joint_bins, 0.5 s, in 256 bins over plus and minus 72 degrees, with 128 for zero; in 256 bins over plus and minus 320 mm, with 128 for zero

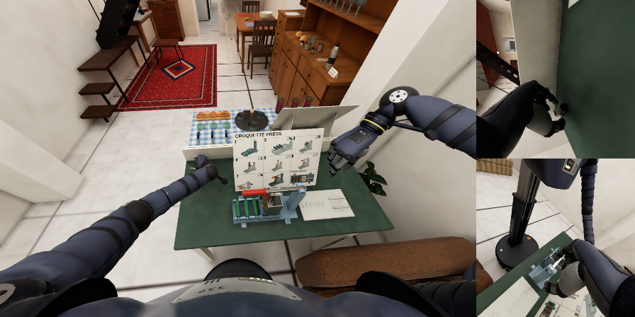R joints 88 71 -91 97 128 -92 -86, 402 -327 1111, -13 -2 -99, -40 92 4, 31, tips 15 15 124, 15 79 126, 6 43 74, -10 40 66, -21 39 59. L joints 38 14 -65 58 -17 -63 37, 635 212 805, 16 69 -71, -97 23 0, 19, tips 15 -23 124, 15 -71 126, 6 -43 74, -10 -40 66, -21 -39 60. Torso joints 820. Base. Head -1 52. Camera 126 -1 1525, 62 -1 -78, -2 -100 0

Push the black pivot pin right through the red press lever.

128 128 128 128 128 128 128 84 128 128 128 128 128 128 128 128 128 128 128 128 128 128 128 128 126 128 123 126 131 130 48 128 127 128 128 129 128 128 128 128 128 128 128 128 128 128 128 128 128 128 128 128
